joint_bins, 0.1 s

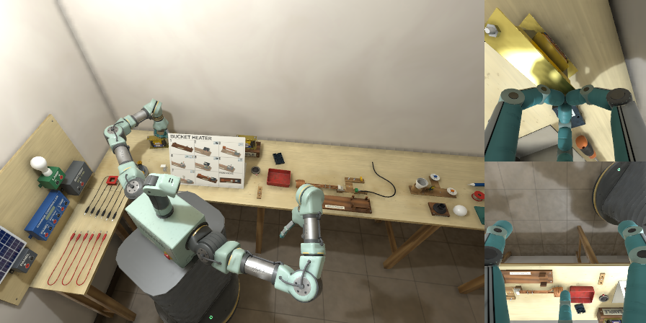R joints 154 76 -124 112 -124 145 68, 329 -437 256, 0 0 -100, 0 100 0, 142, tips 0 -82 147, 71 41 147, -71 41 147. L joints 109 73 -111 75 -118 106 -1, 455 578 77, 0 0 -100, 86 52 0, 4, tips 0 10 133, 8 -5 133, -9 -6 133. Torso joints 263. Base. Camera -201 -574 1300, 50 40 -77, 61 -79 -2

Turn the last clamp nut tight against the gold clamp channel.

128 128 128 128 128 128 128 255 128 128 128 128 128 128 128 128 128 128 128 128 128 128 128 126 0 128 128 128 128 128 128 128 128 128 128 128 128 128
